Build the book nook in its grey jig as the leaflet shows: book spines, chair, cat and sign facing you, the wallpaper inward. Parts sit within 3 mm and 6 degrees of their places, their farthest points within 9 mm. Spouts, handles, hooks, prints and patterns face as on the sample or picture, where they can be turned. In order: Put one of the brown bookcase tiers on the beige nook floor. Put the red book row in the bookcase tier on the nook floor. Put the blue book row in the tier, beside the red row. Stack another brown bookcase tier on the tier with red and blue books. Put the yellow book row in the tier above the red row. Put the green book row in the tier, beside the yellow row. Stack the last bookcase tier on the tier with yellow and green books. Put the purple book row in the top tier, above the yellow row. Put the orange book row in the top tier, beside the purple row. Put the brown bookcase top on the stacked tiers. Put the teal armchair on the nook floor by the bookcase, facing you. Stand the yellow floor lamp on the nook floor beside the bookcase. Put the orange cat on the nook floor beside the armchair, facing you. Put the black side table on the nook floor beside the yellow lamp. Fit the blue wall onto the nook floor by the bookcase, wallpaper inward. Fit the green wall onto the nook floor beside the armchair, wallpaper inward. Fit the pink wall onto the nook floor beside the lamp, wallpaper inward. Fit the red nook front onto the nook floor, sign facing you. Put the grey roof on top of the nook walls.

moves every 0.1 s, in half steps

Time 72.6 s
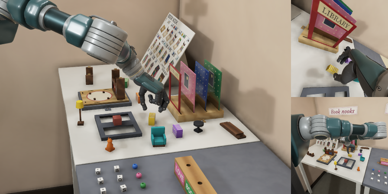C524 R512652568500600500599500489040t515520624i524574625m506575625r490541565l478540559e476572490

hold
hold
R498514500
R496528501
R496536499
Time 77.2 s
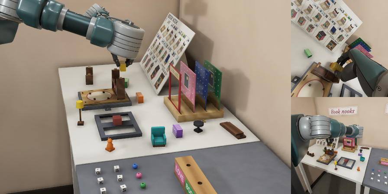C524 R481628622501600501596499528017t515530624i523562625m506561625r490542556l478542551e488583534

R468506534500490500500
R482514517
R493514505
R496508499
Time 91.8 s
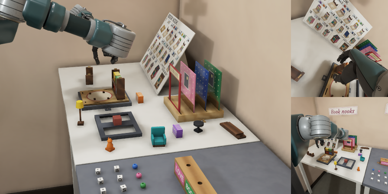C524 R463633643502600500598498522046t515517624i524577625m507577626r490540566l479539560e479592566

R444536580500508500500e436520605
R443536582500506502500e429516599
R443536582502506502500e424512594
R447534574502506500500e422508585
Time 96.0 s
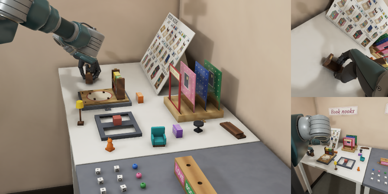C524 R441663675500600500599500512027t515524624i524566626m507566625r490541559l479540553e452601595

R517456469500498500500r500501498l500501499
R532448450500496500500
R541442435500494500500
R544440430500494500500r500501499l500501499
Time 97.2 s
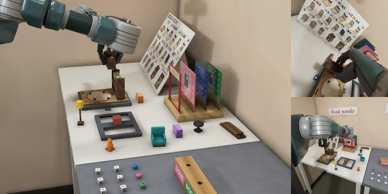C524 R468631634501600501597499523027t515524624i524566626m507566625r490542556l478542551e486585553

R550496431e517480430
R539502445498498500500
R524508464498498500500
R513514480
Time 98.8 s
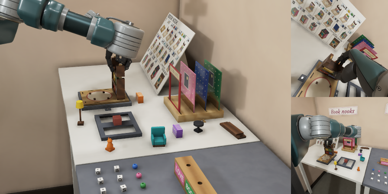C524 R478634622501600503597498524027t515524624i524566626m507566625r490542556l478542551e488584536

R501512496
R499514496
R499512496
R499508496
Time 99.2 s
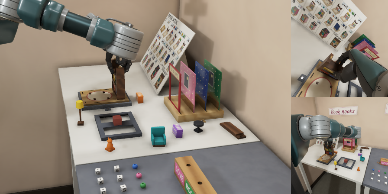C524 R478637622501600503597498524027t516524625i523566625m507566625r490542556l478542551e487585536

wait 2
Rt501510498i499495499m500496499
R499502496t500499500i500499500m500499500
Ri500501500m500501500
Rt500498500i500502500m500502500
Rt500499500i500502500m500502500
Rt500498500i500503500m500503500
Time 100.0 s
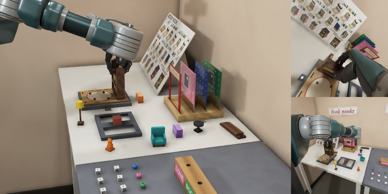C524 R477637622501600503597498524032t515521625i523568626m507569625r490542556l478542551e487585536

Rt500494500i500508500m500508500r500499502l500499503
Rt500495500r500498506
Rt500497500l501498506
hold
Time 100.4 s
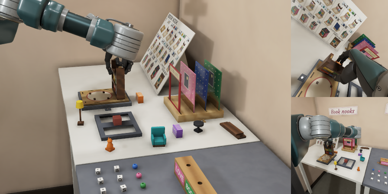C524 R477637622501600503597498524044t515517625i523576626m507576625r490540562l478540556e487585536

Rr500500502l500500503
R500498498r500500502l500500502
R500482498r500500502l500500502
R501464496r500500502
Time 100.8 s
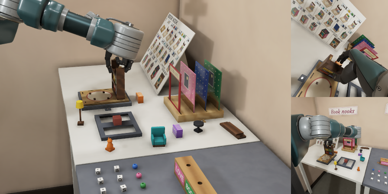C524 R478634622501600503597498524045t515517625i523576626m507576625r490540564l478540559e488584536

R499448496r500500502
R501440496t500501500e508476520
R504452491e507476514
R511470480e504484501
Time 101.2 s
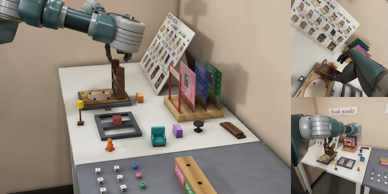C524 R478623621501600503597498524044t515517625i523576626m507576625r490540566l478540559e489579536

R523484460e504484472
R537488443t500501500i500499500
R549492427t500506499i500497499m499497499
R555496416t500502500i500498500m500498500
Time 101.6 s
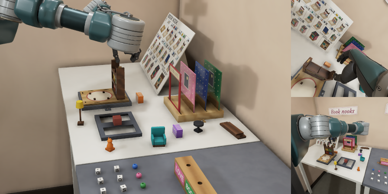C524 R485620611501600503597498524042t515519625i523575626m507576625r490540566l478540559e489575521

R558508414496500499500
R557522416492500498500
R559534419490500498500
R558542421490500498500
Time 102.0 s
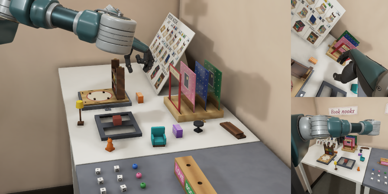C524 R500625591502600497597498524040t515519625i523574626m507574625r490540566l478540559e483570502

R558544421492500498500
R556544420492500498500
R556544422490500498500
R556544422490500498500
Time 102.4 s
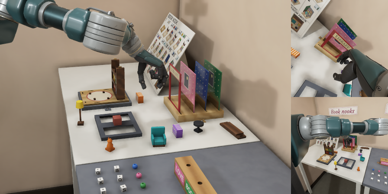C524 R512634574503599490597499525040t515519625i523574626m507574625r490540566l478540559e477567490

R556544422490498498500
R556544422490498498500
R558544423490500498500
R556544422492500498500
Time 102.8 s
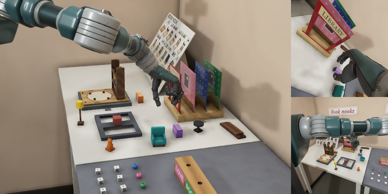C524 R523642560504599484597500525040t515519625i523574626m507574625r490540566l478540559e473564484

R551542427494500499500
R544538438496500499500
R530530457
R518522475498500498500
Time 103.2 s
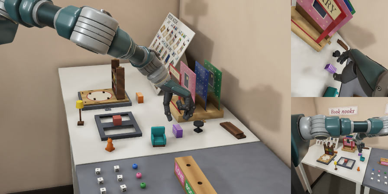C524 R533650547505598481597501526040t515519625i523574626m507574625r490540566l478540559e471564482

R507514487
hold
hold
hold
hold
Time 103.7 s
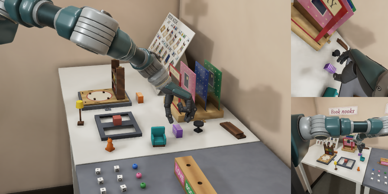C524 R534652546505598480597500525040t515519625i523574626m507574625r490540566l478540559e471564482

R496514499
R494528501500502500500e518514522
R496536501
R500536500
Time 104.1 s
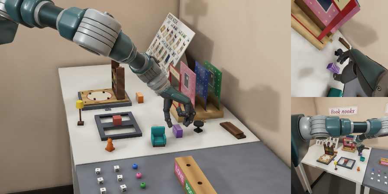C524 R533657547505598480597500525040t515519625i523574626m507574625r490540566l478540559e473565484

R497534495
R498524498
R498512498
R498506498
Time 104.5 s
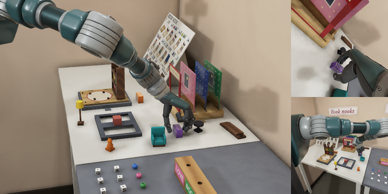C524 R533661547505598480597500525040t515519625i523574626m507574625r490540566l478540559e474567486

hold
Rt500503500i500496500m500497500
Rt500505500i500494500m500495500
Rt500505500i500494500m500495500
Rt500505500i500494500m500495500
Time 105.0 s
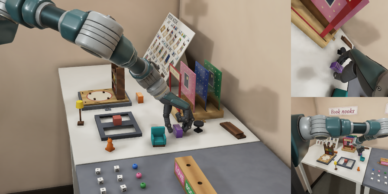C524 R533661547505598480597500525031t515523625i523569626m507570625r490540566l478540559e474567486

Rt500505500i500494500m500495500
Rt500505500i500494500m500495500
Rt500505500i500493500m500495500
Rt500505500i500493500m500495500
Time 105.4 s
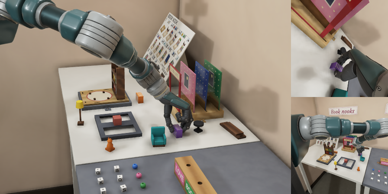C524 R533661547505598480597500525021t515528625i523563626m507565625r490540566l478540559e474567486

Rt500500499i500499499m500494499
Rt500506498i500496498m499498499
Rt501514496i499493497m499497498r500500498l501500499
Rt502520494i499491497m499495497r500500497l501500497
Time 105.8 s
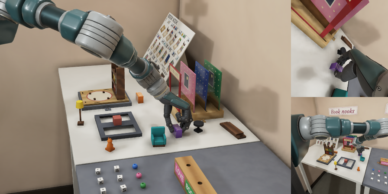C524 R533661547505598480597500525019t515528625i524561625m506562625r490540566l478540559e474567486

Rt502520494i498490497m500493497
Rm500492497r500500497
Ri498489497r500500497l500500498
Rl500500498
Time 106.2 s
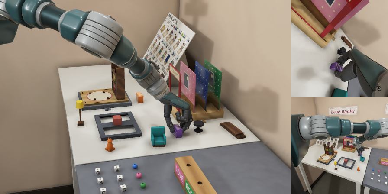C524 R533661547505598480597500525017t515529624i524561626m507562625r490540562l479540556e474567486

Rr500500497l500500498
R498500498l500501498
R498488500r500501497l500501498
R495474505
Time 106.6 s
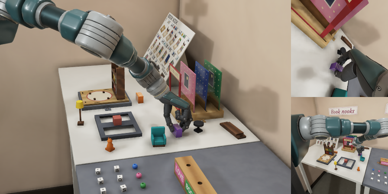C524 R532661547505598480597500525017t515529624i524560626m507562625r490540559l479540553e473567485

R485468521t503519495l500501498
R473466541r499501499
R462460561
R454454570
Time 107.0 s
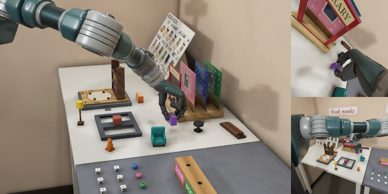C524 R527652556505598480597500525017t515530625i524561626m507562625r490542557l478541551e474567486

R451450575r500501499
R450452577
R450452577
R451452575502502500500e538516572
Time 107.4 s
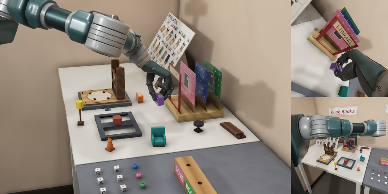C524 R516641573506598480597499524017t515530625i524561626m507562625r490542556l478542551e479570493

R449452575500504500500
R451452575500504498500
R450452577500504498500
R450452577
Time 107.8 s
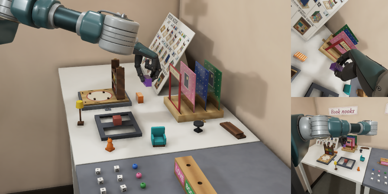C524 R505630590506598480598498522017t515530625i524561626m507562625r490542556l478542551e485572508

R448454577500504500500
R448458577e523508618
R443468575500504500500
R436478576e509500625
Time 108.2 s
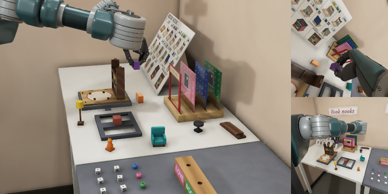C524 R496621605506598480598498520017t515530625i524561626m507562625r490542556l478542551e490574529

R432486575e505478626
R435490572e500458623
R444494559e493456609
R456498544e489460588
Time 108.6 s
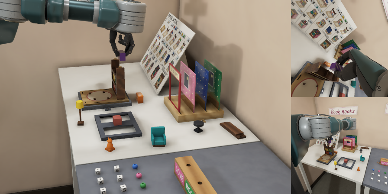C524 R481618622506598480598498519017t515530625i524561626m507562625r490542556l478542551e490567551

R472506525e488476563
R488512510e491488539
R496510501502500500500e495496523
hold
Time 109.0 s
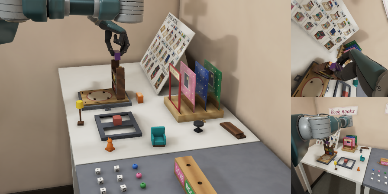C524 R476619628506598480598498519017t515530625i524561626m507562625r490542556l478542551e489563557

Rt504519494
hold
hold
hold
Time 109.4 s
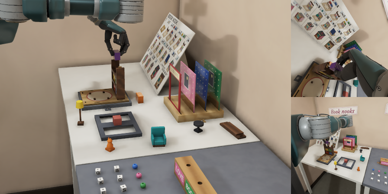C524 R476619628506598481598498519017t516530625i524561626m507562625r490542556l478542551e489563558

hold
R499510494
R498516491502500500500e497496514
R497520493e496492518
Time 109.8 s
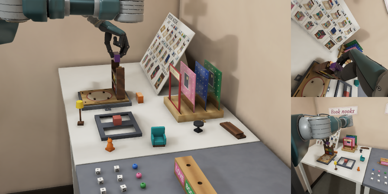C524 R476621627506598481598498519017t516530625i524561626m507562625r490542556l478542551e490562557

R499518496e496494520
R498516500i497488496e492504525
R500512502e492508525
R498516500e493512523
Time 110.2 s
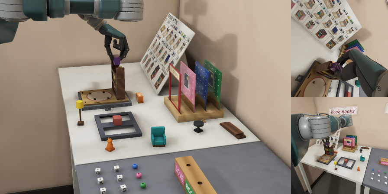C524 R476625628506598481598498519017t516530625i523561626m507562625r490542556l478542551e489562558

R499520496e494514519
R499524496e494514519
R499526496
R501522496
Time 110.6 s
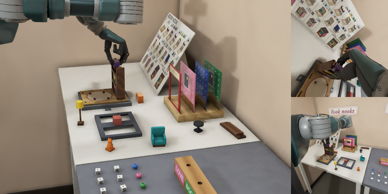C524 R476630628506598481598498519017t516530625i523561626m507562625r490542556l478542551e489564559

R501518496
R499514496t502519494m500493497
R499510496
R499508496
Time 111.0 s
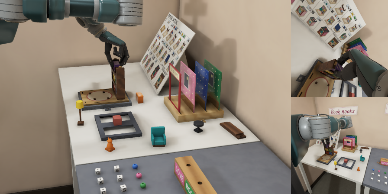C524 R476632628506598481598498519017t516530625i523561626m507562625r490542556l478542551e489565559

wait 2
Rt502514496i499491497m499495498
Rt500505499i500497499m500498499
Rt500499500i500501500m500501500
Rt500499500
Rt500498500i499502500m500502500
Rt500498500i499502500m500502500
Rt500495500i500507500m500506500r500499501l500499501
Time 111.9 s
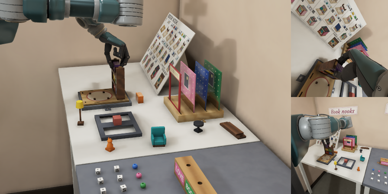C524 R476632628506598481598498519022t515527625i523564626m507565625r490542556l478542551e489566559

Rt500494500i500509499m500507500r500497503l501498503
Rt500496500i501507499r500498506l501498505
Ri501503499l500500504
Rm499501500r500500503l500500503
